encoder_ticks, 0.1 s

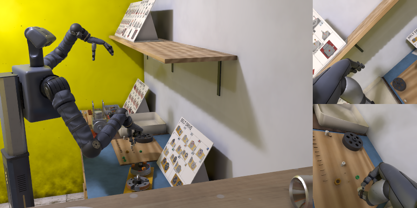R joints 11 36 -21 115 29 -74 18, 495 -221 895, -1 0 -100, 97 26 -1, 1, tips 15 34 124, 16 56 126, 7 45 63, -10 42 57, -22 41 51. L joints 110 36 -60 113 80 -92 48, 470 71 1373, 25 -6 -97, -85 46 -24, 96, tips 15 12 123, 21 -106 124, 4 -106 125, -13 -107 122, -28 -104 102. Torso joints 769. Camera -460 -1789 1609, 56 79 -26, 81 -58 -1
2177,2460,1808,3362,2381,1210,2250,1,15,34,124,16,56,126,7,45,63,-10,42,57,-22,41,51,3302,2463,1369,3329,2960,1002,2593,96,15,12,123,21,-106,124,4,-106,125,-13,-107,122,-28,-104,102,769

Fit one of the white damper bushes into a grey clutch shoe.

2092,2542,1900,3386,2476,1254,2204,0,16,44,121,18,45,122,7,45,63,-10,42,57,-22,42,51,3301,2464,1368,3332,2959,1003,2593,96,15,12,123,21,-106,124,4,-106,125,-13,-107,122,-28,-104,102,770
